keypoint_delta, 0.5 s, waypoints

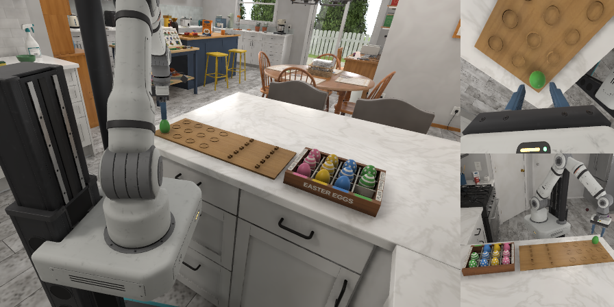R -247 385 1000, 0 100 0, 23 0 -97, 50. Base. Camera 475, 3 48 87, 100 -6 0

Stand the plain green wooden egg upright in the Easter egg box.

R500532500499500504501500496 B500500500
